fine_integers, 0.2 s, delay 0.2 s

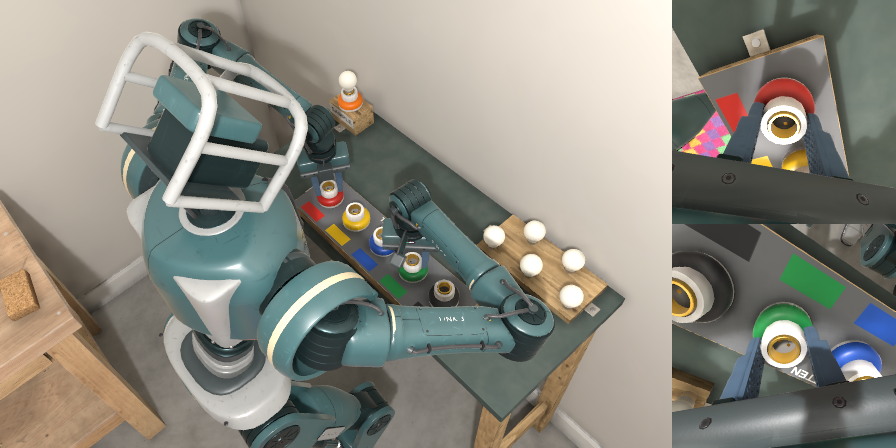R 347 -92 70, 1 0 -100, -68 74 -1, 40. L 347 185 69, 1 0 -100, 86 -51 1, 40. Base. Camera -130 -609 1195, 30 50 -81, 76 -64 -11
34748,-9197,6989,-11369,29215,-69,3958,34684,18486,6880,27249,15563,61,3965,0,0,0

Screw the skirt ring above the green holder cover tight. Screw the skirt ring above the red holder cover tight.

34722,-9169,6943,3322,31147,-90,2981,34685,18484,6869,31419,1199,95,3175,11,1,0
